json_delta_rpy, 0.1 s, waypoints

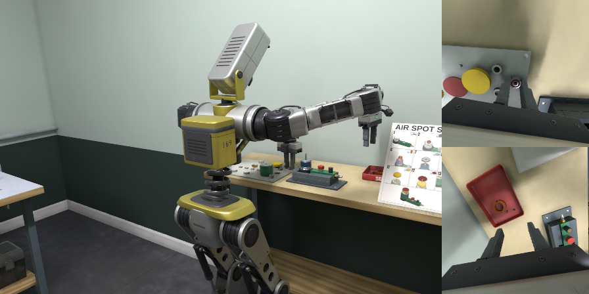R 544 -328 153, 0 0 -100, -100 8 0, 50. L 470 12 15, 0 0 -100, -10 -100 0, 20. Base. Camera -975 -908 536, 71 67 -23, 67 -74 -6

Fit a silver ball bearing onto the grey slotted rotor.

{"right": {"position": {"x": -0.2, "y": 0.2, "z": 0.0}, "rotation": {"roll": 0.0, "pitch": 0.1, "yaw": 0.0}}, "left": {"position": {"x": -1.0, "y": -3.2, "z": 58.1}, "rotation": {"roll": -0.1, "pitch": -0.1, "yaw": -0.5}, "grip": 0.11}, "base": {"forward": -0.1, "left": -0.1, "turn_left": 0.0}}
